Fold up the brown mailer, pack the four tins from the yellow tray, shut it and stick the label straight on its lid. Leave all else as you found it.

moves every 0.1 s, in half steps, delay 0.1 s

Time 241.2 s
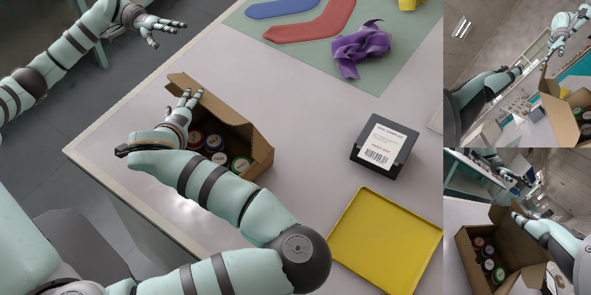C555 R473680383509595528530470591042t558574573i529624576m505632583e519643301 L462674442561563451447578534042t558427573i529377578m505368582e372687429

R501540482i500495507
R504540487
R505540494i499496506
R509538503
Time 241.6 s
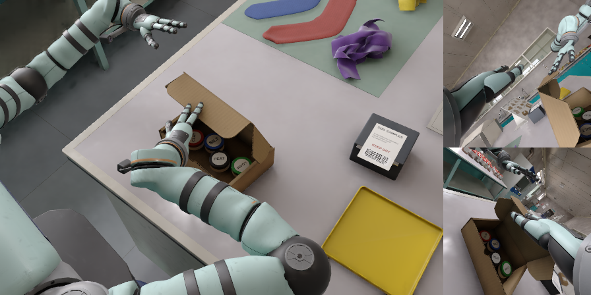C555 R472689381509595529529470591041t558574573i530621580m506633581e519649299 L462674442561563451447578534042t558427573i529377578m505368582e372687429

R512536508500500500500i498498502m498499501
R515538511504500498500i499501499m497498502
R516538515507500498500i500503496m497497503
R519534518510502498500i501503496m497496504
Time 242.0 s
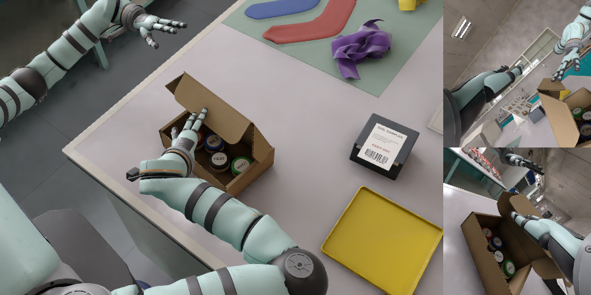C555 R475696383510594532528466590041t558574573i528620582m506634579e519656298 L462674441561563451447578534042t558427573i529377578m505368582e372687429

R520528516508502497500m497495505
R516518512504500498500m497496503
R510508510i500502497m497498500
Rm498499499
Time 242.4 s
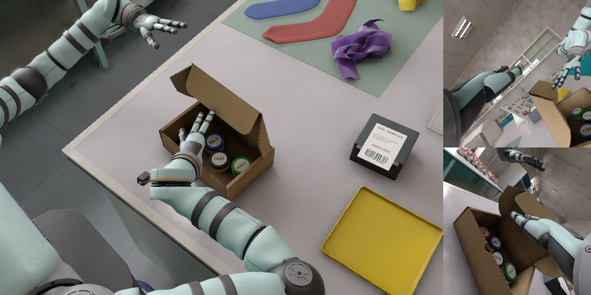C555 R478701387512592538528460587040t558574573i529620581m504632582e519663296 L462674441561563451447578534042t558427573i529377578m505368582e372687429

Rm500501499
Rm502502499
hold
hold
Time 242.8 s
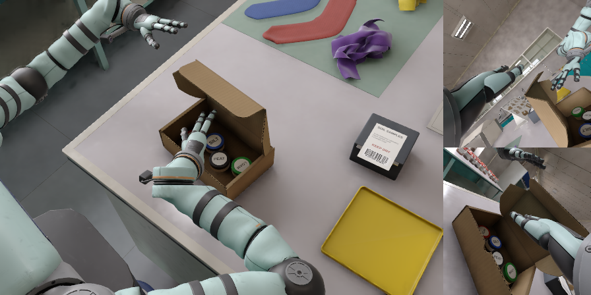C555 R479701387512592537528461588040t558574573i528620582m504632581e519663296 L462674442561563451447578534042t558427573i529377578m505368582e372687429

hold
hold
R498496496
hold
hold
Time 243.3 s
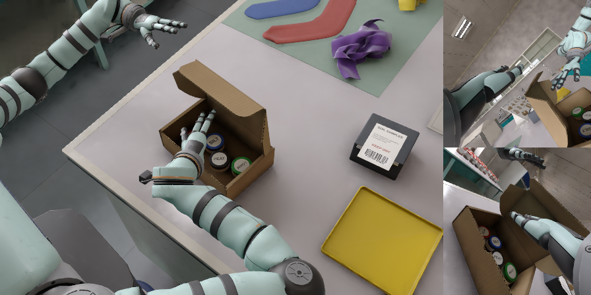C555 R479701387512592537528461588040t558574573i528620582m505632581e519663296 L462674442561563451447578534042t558427573i529377578m505368582e372687429

R498494493
R485476469496498502500e505478491
R474458443493496502500e512458478
R492452430497490500500e515450443
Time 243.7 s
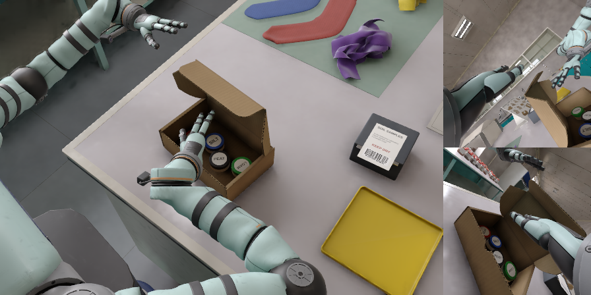C555 R477699384511593536528462588040t558574573i528620581m505632581e519661295 L462674442561563451447578534042t558427573i529377578m505368582e372687429

R512458429500486500500e514466409
R517470444501486501500e497560404
R517480464501488501500e469660425
R525484471503492500500e436700448
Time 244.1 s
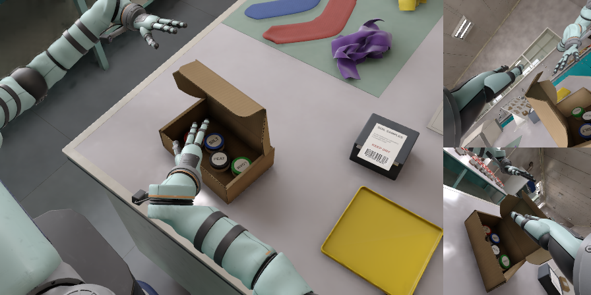C555 R477691371508593536520463591040t558574573i528620581m505632581e521660279 L462674441561563451447578534042t558427573i529377578m505368582e372687429

R527488471504494498500e411690475
R526490469503494497500e401658498
R531488464504492498500e414612496
R552484450508484500500e449550452
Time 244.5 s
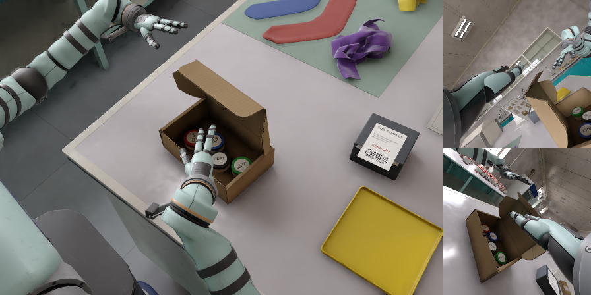C555 R483688364505592538513461591040t558574573i528621581m505632581e505699272 L462674441561563451447578534042t558427573i529377578m505368582e372687429

R572482441513476498500e475508419
R586484443517472499500e478498424
R591486456521470501500e480502454 Le511506494
R583486482524470503500e494504495
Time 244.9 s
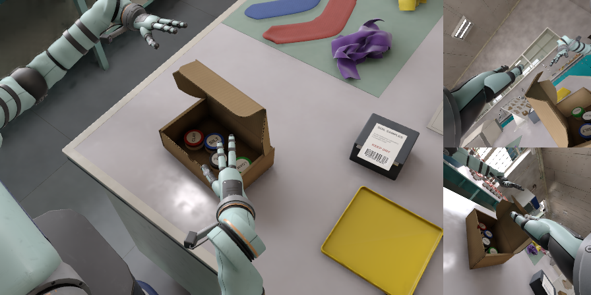C555 R497685354497588547498453588040t558574573i528621581m505632581e496705258 L462674441561563451447578534042t558427573i529377578m505368582e372687429

R574486509523470505500e509502531 L500500500e511508494
R561484535523470508500 L503500500
R547482558522470509500 L503502497
R535478580520472511500 L503502494
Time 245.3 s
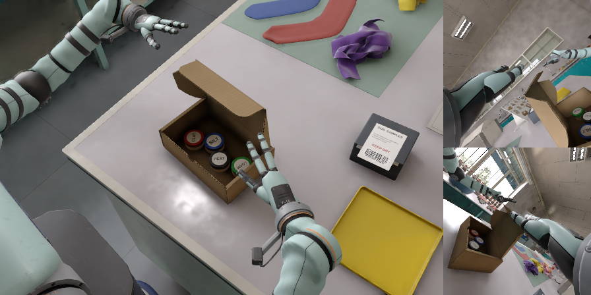C555 R513682355480578559480438576040t558574573i528621581m505632581e498705263 L463674441561563451447578534042t558427573i529377578m505368582e374688428

R526476593520472511500 L503500494
R523476598519470512500 L503500494499498499500
R518478586516474509500 L501500496
R507486548509488505500 L500500497
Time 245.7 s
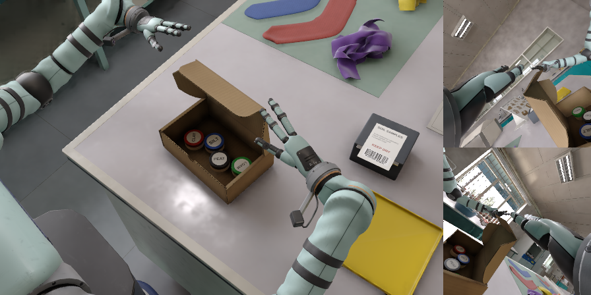C555 R520677375458566563470425559040t558574573i528621581m505632581e505698287 L464675440561562451447578533042t558427573i529377578m505368582e374689427

hold
R498496496
hold
hold
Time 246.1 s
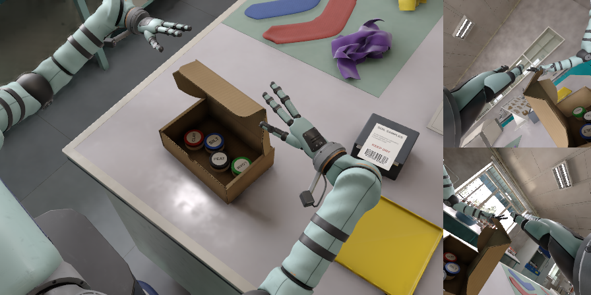C555 R521675381453562563469422554040t558574573i528621580m505632581e506695294 L464675440562562451447578533042t558427573i529377578m505368582e374690427

L500498500
R499498501
hold
hold
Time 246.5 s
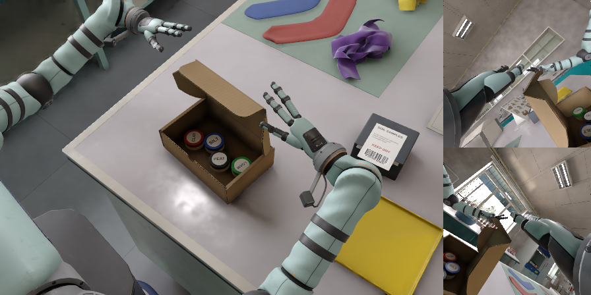C555 R521675382453562563469422554040t558574573i528621580m505632581e506695294 L465675440561562451447578533042t558427573i529377578m505368582e374690427

hold
Lt502504502i499502503m500501501
Lt505524515i496510512m500506507
Lt491552529i492519519m499522517
Lt461572528i491527521m499533520
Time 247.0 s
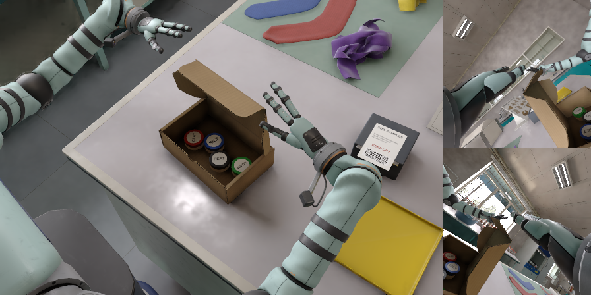C555 R521675382453562563469422554041t558574573i528622580m505632581e506695294 L465675440561562451447578533046t560433577i527380582m505370585e374690427

Lt454559516m499533514
Lt468537502i497516508m500521506
Lt487517497i499507503
Lt492507498
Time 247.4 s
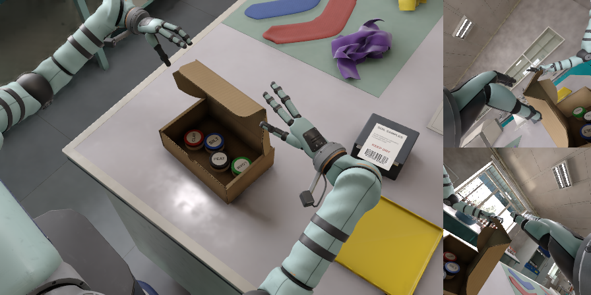C555 R521675382453562563469422554041t558574573i528622580m505632581e506695294 L465675440561562451447578533081t521504605i518408603m504407605e374690427

hold
Rt502496502i499499501m500499501
Rt504476515i496491510m500493508
Rt491448529i493483516m499480517
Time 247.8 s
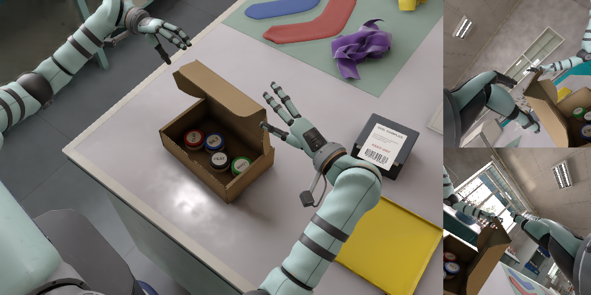C555 R521675382453562563469422554041t558573573i528621581m505632582e506695294 L465675440561562451447578533081t513510603i518411604m504410605e374690427

Rt462428528i492477518m499469520
Rt456440516i494478513m499470515
Rt464463502i496486507m499480507
Rt483483497m500488502
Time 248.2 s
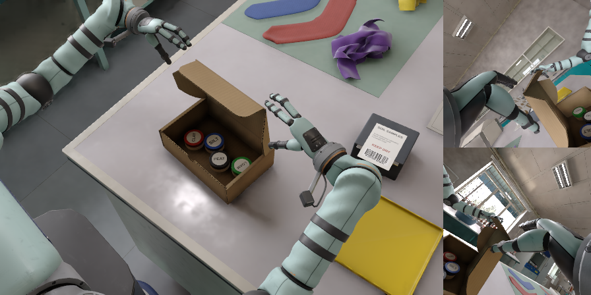C555 R521675382453562563469422554080t531506606i519595602m504602603e506695294 L465675440561562451447578533081t513510603i518411604m504410605e374690427

Rt492493498
hold
R482500510501500499500 L508500483501500499500
R460506525504500496500 L521504460503500497500
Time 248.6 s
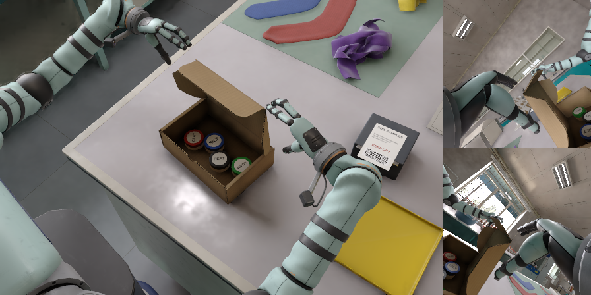C555 R521675382453562563469422554081t513490603i518589604m504590605e506695294 L465675440561562451447578533081t513510603i518411604m504410605e374690427

R449508534 L529506448503500497500
R447506539503498497500e474518531 L532506448503500497500
R456506533e477514530 L530506457
R468504525 L523504470
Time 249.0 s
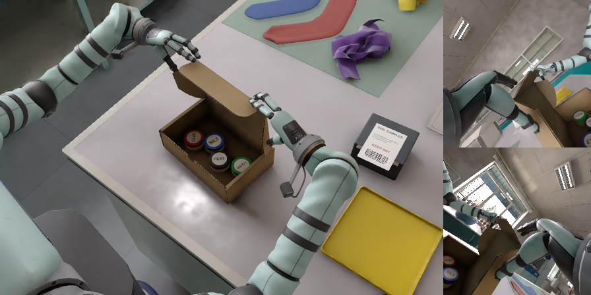C555 R511677389455562564467422552081t513490603i518589604m504590605e501699299 L471677431563562453449578535081t513510603i518411604m504410605e377694424

R477504519 L518504475
R481502512 L512504478
R480508501505502494500 L501508479505500494500
R478516488511500488500 L487514479511500488500t500498501
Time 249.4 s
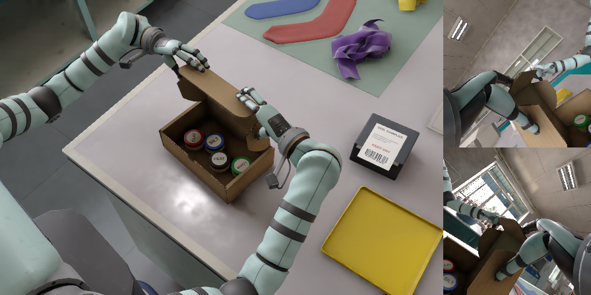C555 R506679394455562564466422552081t513489603i518589604m504590605e498701302 L475679425563562453449578535081t513512603i518411604m504410605e379696422

R474518478516500482500 L478518477516500482500
R472518474522500479500 L474520473521502478500
R472520474523500478500t500502501 L472520474522502477500
R474522475522498477500t501502501 L475522474522500477500
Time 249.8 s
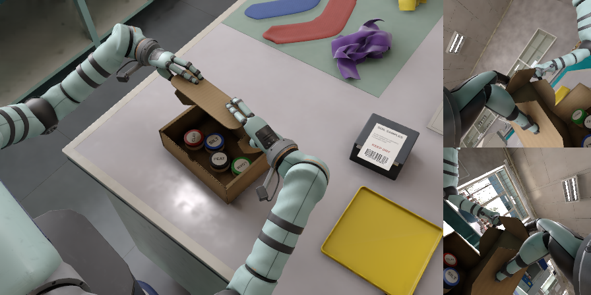C555 R501683390463559572457421543081t512489603i517590604m504590605e492708298 L472683421570559460458579545081t512511603i518411604m504410605e375703417

R477526478522498477500i501499500 L477524475522500477500
R478528479523500478500 L478526477520502475500
R478528479523500478500 L478528479520502475500t502498501
R480530481521498478500t501502501 L481530479521502478500
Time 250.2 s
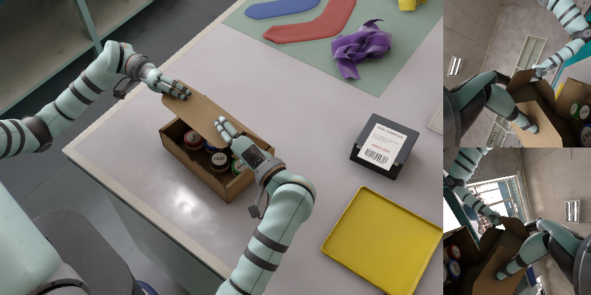C555 R496689385473551581443423529081t512489603i518590604m504590605e484715294 L467688416580551470473577558081t512511603i518411604m504410605e371711409

R485520486515498484500 L488520486514500485500
R494506495i500498501 L496506493505500494500
hold
Rt502502501 L501498499t502499500
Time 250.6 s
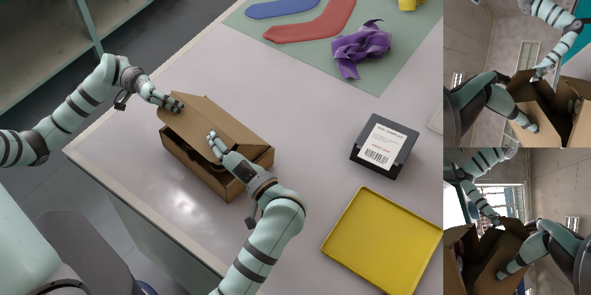C555 R494693383478545587434428521081t512489603i518590604m504590605e478719292 L464693413586545475481572566081t512510603i518411604m504410605e369716403

hold
hold
R509478503485504508500i500498500
R520462508469506518500i500497500 Li499500500
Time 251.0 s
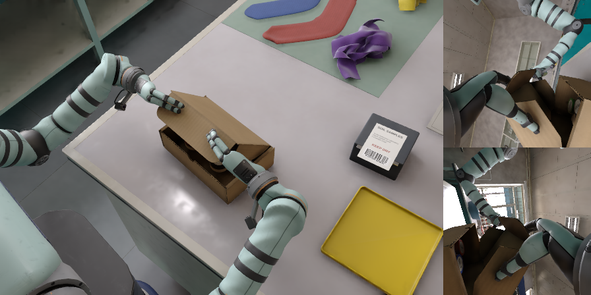C555 R494693383478545587434428521081t513490603i518590604m504590605e478719292 L464693413586545475481572566081t513511603i518411604m504410605e369715404

R529470513462506520500i500499500
R530486517460506520500i500502500
R520506513460508520500t499500500 Li501501500
R509520505460508520500
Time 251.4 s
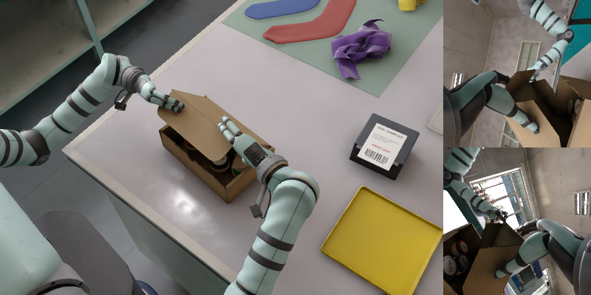C555 R499688386474564572445428544081t514491604i518588604m504590605e491711292 L464693413586545475481573566081t513511603i517410604m504410605e369715404

R496522493464508518500t499499499
R485516486471506511500 L499494499501498501500i501500500
R488506489482504505500 L496476510499492513500t501498500
R494500495492500500500 L494458524497484524500t500499500
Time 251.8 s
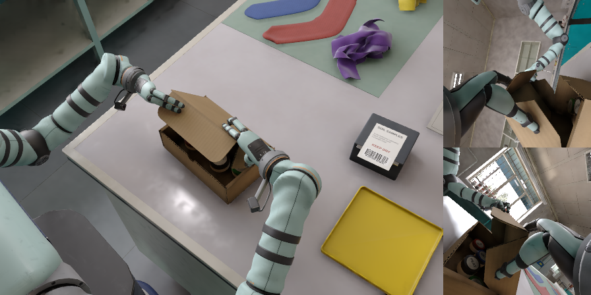C555 R499694385468578554457437565081t513491603i517590604m504590605e496707289 L464693413586546476480572566081t514511603i518413605m504410605e368715404

R494498497496498499500 L495458526495482528500t499500500
R496500496497500497500i501497501 L499466521492482529500
R496500496497500497500 L502474516492482529500
R496500496497500497500 L505482510494482530500
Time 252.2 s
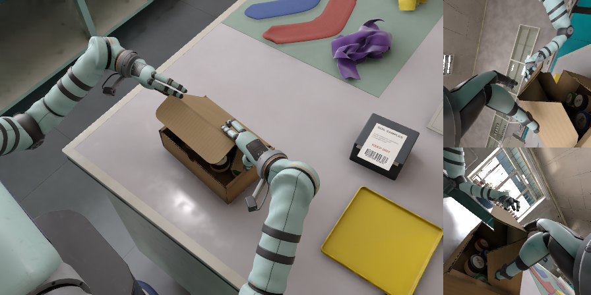C555 R498694384469580551458441568081t513490603i517591604m504590605e497706289 L464686419577562484458568559081t514510603i518413605m504410605e365708413

R496502496i501497501 L507488507493482531500
R496502496499500499500 L509492505491482530500
R496500496499500499500i501496501 L510496504492482529500
R494502495497500497500 L510496504492482529500
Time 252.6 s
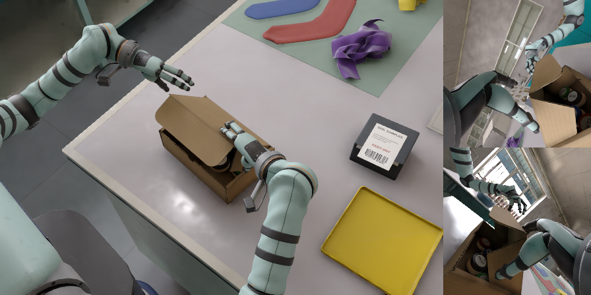C555 R498695383470581549457442569081t513490603i517591603m504590605e498706288 L465684421562578489435559548081t513510603i518413605m504410605e364700421

L510496504493482531500
R496500496 L511496502493482531500e521460525
R496502496499500499500i501496501 L511496502492482529500
R496502493 L510496504492482529500
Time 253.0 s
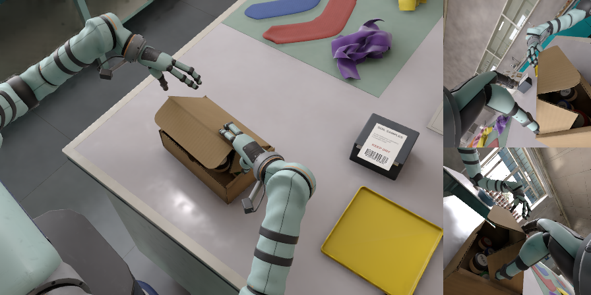C555 R497695383471582548457443570081t513490603i518590603m504590605e498706287 L467684423543590491417544534081t513510603i518413605m504410605e367690428

R496500493499500499500 L510496504493484531500
R496500496i501495501 L513496504493484531500
R496502496499500499500i501494502 L513496504492482529500
R496502493i501492502 L513498504491482527500
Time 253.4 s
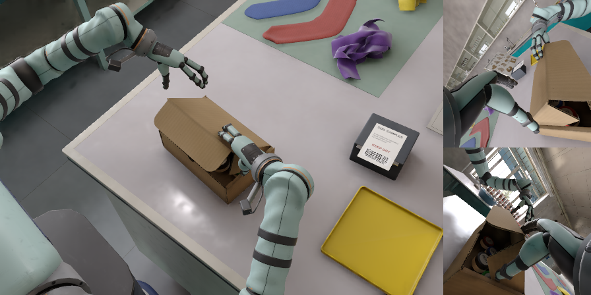C555 R497696382471583548457444571081t513490603i518589604m504590605e497707286 L469685424522597490405524520081t513510603i518413605m504410605e373680432

R496500493499502499500i501491502 L514502502491480527500
R497500494497502497500i501490502 L516504501490478526500
R497500494i500490502 L518508501487478523500
R496500496499500499500i500491502 L523512499487476520500
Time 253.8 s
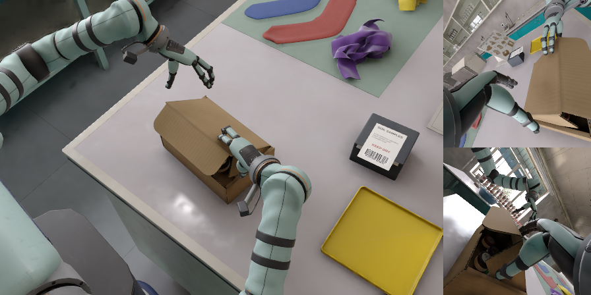C555 R496697381473584547457446572081t513490603i518584605m504590605e497707285 L472686425504599484400504504081t513510603i518413605m504410605e380671434

R496500496497502497500i500492502 L524516498485476519500
R497500494 L523516499485476519500
R497502494499502499500i499494501 L524516501485474519500
R496500496497502497500 L525516499485474519500
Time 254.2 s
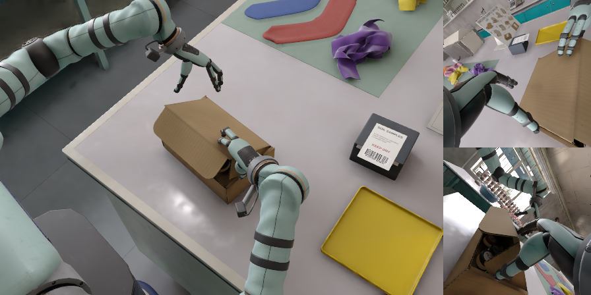C555 R496697381474585546457448574081t513490603i518579606m504590605e497707284 L477690425492595471402488486081t513510603i518413605m504410605e388668433

R496500496 L524518498486474517500
R496500496497502500500i500496500 L521518498486474517500
R496500496496502499500 L521518495484474518500
R496500496497502497500 L520520491484474518500
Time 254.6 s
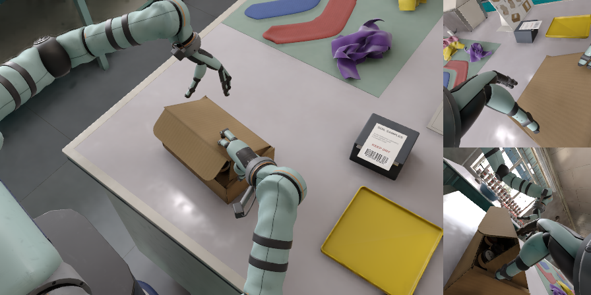C555 R495698380476586545458449575081t513490603i517578606m504590605e498707284 L483694425485589457410470469081t513510603i518413605m504410605e396665430

R496498496497502497500i500496501 L517522491482474516500
R496498496496502499500 L515522490482476516500
R497498497499504499500 L515524487482476516500
R497498497499504499500i501497500 L515522487483476515500
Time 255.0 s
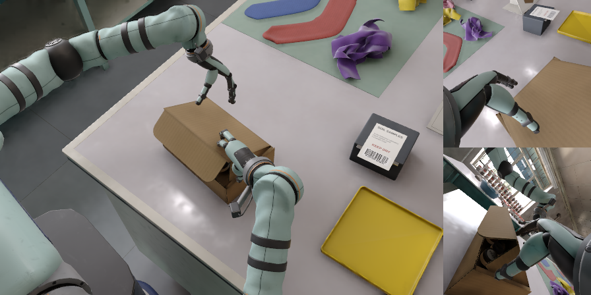C555 R495698379478588543459452577081t513490603i517578606m504590605e498706283 L487699423484580442422453458081t513510603i518413605m504410605e403664426

L508512491490484507500
R497498497499500499500i501498500
R497498497i501497501 L497498497500500500500
L496496499
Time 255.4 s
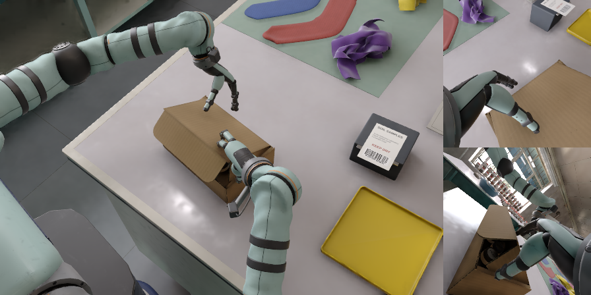C555 R495698379479588542460453579081t513490603i517579606m504590605e498706283 L490703421486573434431445454081t513510603i518413605m504410605e406665424

hold
Ri500497500
Ri500498500
L497496497
Ri501499500 L496496496
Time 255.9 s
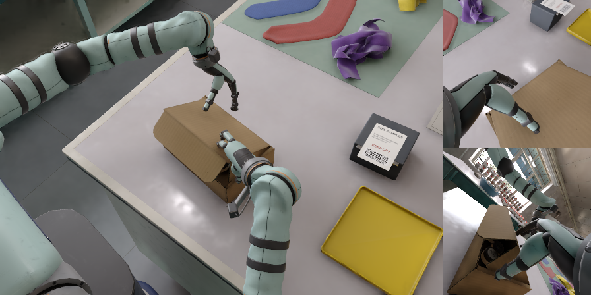C555 R494698379479588542460453579081t513490603i517579606m504590605e498706282 L490703421485573434431444454081t513510603i518413605m504410605e407665424

hold
L496496499
hold
Ri500498500
Ri500497501
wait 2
Ri500498500
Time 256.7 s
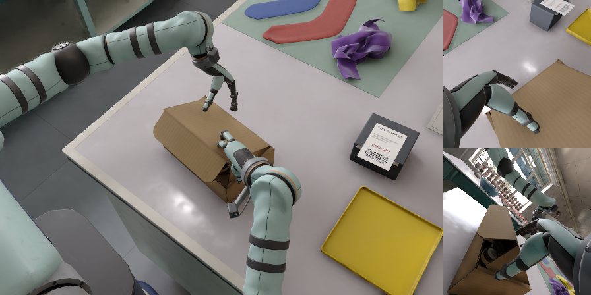C555 R495698379479588542460453579081t513490603i517579607m504590605e498706282 L489703421485573434431444454081t513510603i518413605m504410605e406665424

hold
Ri500499500
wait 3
Ri501499500
L496502499
L493512496
L491516495501498499500
L491514495
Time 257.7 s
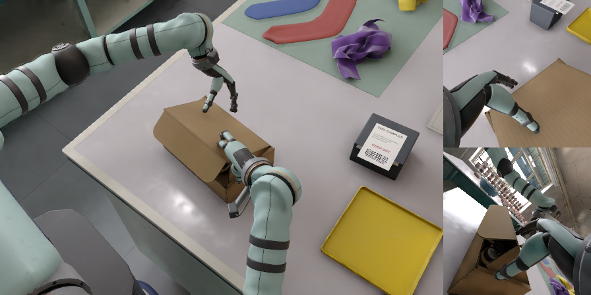C555 R495699379479588542460453579081t513490603i518580606m504590605e498706282 L489704420485573434431445454081t513510603i518413605m504410605e406666424

R489488495500506500500 L493508496501500499500
R473470485499520499500
R457468479496528499500i500498500e491508483
R445490476496524499500i500503500
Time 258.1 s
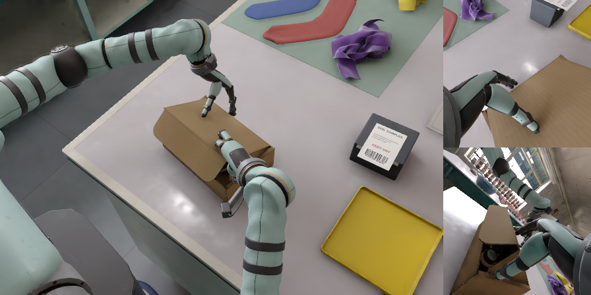C555 R492696378483589543466454582081t513490603i518579606m504590605e498706280 L488707420486574434431446453081t513510603i518413605m504410605e404668425

R441508475499518499500i500509498 Lt499500500
R441512475499516499500i500510498
R439514484497520500500e462532497
R436516503497526500500e448538523
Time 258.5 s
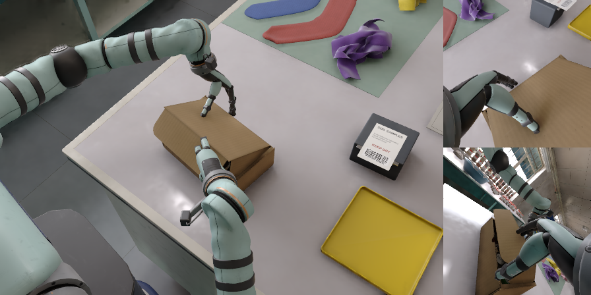C555 R480696372491590543479456587081t513490603i518586605m504590605e492711276 L488707420486574434431445453081t513510603i518413605m504410605e404668425

R441518522497524500500e449534537 L496498499
R451524528e456524533
R470528526499502499500 Lt499501499
R494528519 Lt498502498
